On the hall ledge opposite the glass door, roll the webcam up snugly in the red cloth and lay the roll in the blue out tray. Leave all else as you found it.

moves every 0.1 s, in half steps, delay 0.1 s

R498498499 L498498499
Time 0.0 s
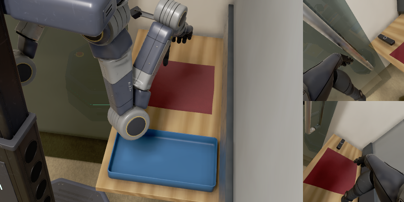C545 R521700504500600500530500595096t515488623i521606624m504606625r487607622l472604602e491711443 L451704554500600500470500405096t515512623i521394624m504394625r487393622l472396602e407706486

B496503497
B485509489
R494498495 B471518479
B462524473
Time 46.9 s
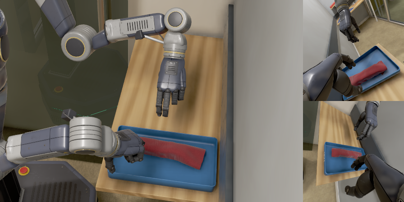C545 R488719415500600500571500570055t515512624i524581625m507582625r490540566l478539560e409710405 L515714464500600493514507599059t515490624i523416625m506416625r490460566l479461559e453693502

hold
hold
hold
hold
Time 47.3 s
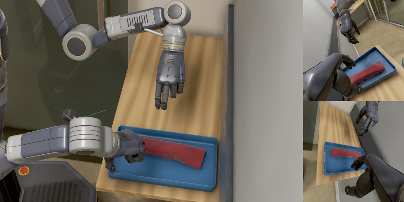C545 R488719414500600500571500570055t515512624i524581625m507582625r490540566l478539560e409710405 L515712465499600493514507599059t515490624i523416625m506416625r490460566l479460560e454693502

hold
hold
hold
hold
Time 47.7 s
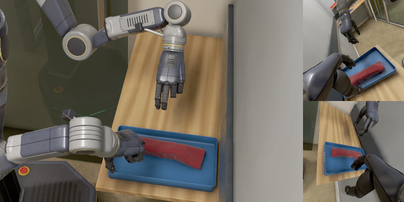C545 R488719414500600500571500570055t515512624i524581625m507582625r490540566l478539560e409710405 L515712466499600493514507599059t515490624i523416625m506416625r490460566l479460560e454693502

hold
hold
hold
hold
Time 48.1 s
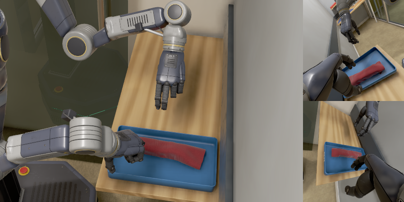C545 R488719414500600500571500570055t515512624i524581625m507582625r490540566l478539560e409710405 L515712466499600493514507599059t515490624i523416625m506416625r490460566l479460560e454693502

done
